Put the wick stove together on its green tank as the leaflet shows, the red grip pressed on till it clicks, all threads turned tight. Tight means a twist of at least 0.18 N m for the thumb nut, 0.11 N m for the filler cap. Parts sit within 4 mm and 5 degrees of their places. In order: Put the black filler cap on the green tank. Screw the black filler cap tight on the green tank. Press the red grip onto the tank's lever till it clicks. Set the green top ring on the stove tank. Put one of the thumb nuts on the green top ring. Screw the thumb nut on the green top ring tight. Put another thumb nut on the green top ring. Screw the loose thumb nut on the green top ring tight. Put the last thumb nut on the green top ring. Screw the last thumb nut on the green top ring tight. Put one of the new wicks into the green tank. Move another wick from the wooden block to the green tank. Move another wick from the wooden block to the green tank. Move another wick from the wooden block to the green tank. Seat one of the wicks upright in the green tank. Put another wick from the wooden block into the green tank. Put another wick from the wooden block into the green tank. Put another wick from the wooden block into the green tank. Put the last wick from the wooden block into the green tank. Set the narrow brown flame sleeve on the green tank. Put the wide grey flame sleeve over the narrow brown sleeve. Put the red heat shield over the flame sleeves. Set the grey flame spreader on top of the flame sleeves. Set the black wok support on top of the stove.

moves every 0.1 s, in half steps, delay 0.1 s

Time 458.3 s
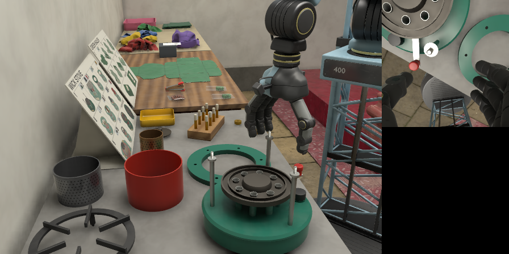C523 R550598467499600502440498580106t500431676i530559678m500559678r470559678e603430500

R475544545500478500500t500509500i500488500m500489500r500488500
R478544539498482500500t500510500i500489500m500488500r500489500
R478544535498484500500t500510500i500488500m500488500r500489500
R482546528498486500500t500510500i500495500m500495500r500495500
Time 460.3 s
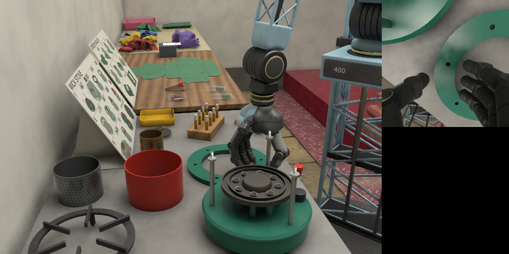C523 R542626481500600500423500564056t500459676i530538678m500538678r470538678e574446498

R502512500
R500512500
R500510502
R500510502
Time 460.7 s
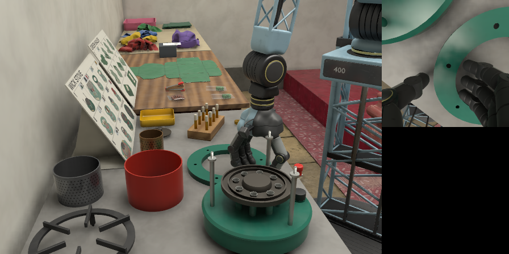C523 R542629481500600500423500564056t500459676i530538678m500538678r470538678e572448497

R500512500
R500512498
R500512500
R500510500t500502500i500497500m500497500r500498500
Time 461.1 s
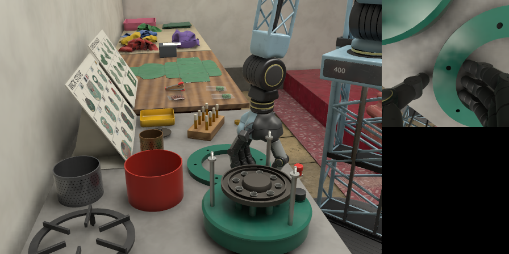C523 R542631481500600500423500564056t500459676i530538678m500538678r470538678e570449496

R500500500t500506500i500494500m500494500r500494500
Rt500510500i500491500m500490500r500491500
Rt500512500i500489500m500489500r500489500
Rt500501500i500501500m500501500r500501500
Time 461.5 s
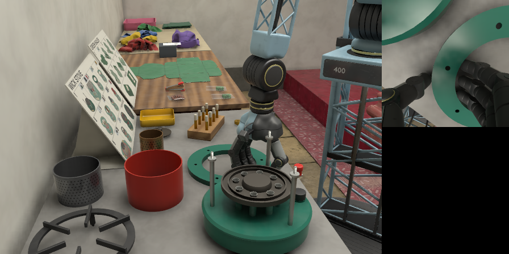C523 R542631481500600500423500564044t500464676i530533678m500531678r470533678e570450496

Rt500501499i500501499m500503500r500500499
hold
Rt500511497i500494499m500496499r500494499
Rt500523493i500487497m500490497r500488497
Rt500530489i500483496m500486496r500484496
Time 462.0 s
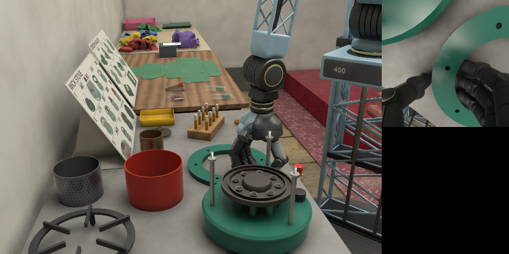C523 R542631481500600500423500564044t500464675i530534678m500531678r470533678e570450496

Rr500483496
Rt500529489i500481495m500488497r500480495
Ri500480495
hold
R500494500i500481495m500489497
R502480500
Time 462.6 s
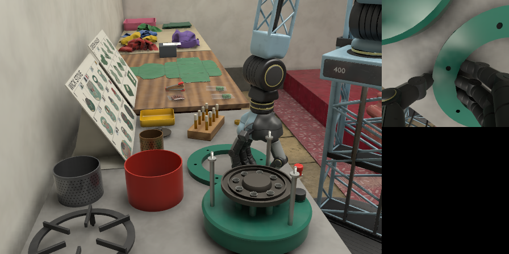C523 R542631481500600501423499564036t500467675i530533678m500526677r470533678e570450496

R502464500
R500448500
R498434500500498500500
R500418498
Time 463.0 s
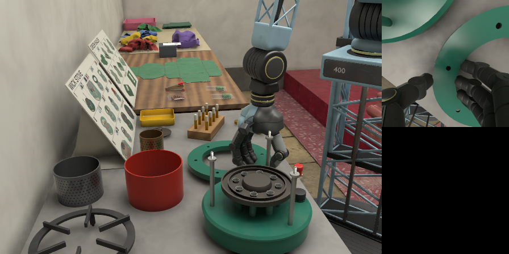C523 R542625481500600500423500564036t500467675i530533678m500526677r470533678e575445499

R503406496500496500500
R503402492502494500500
R504404488502492502500
R504410484502490502500
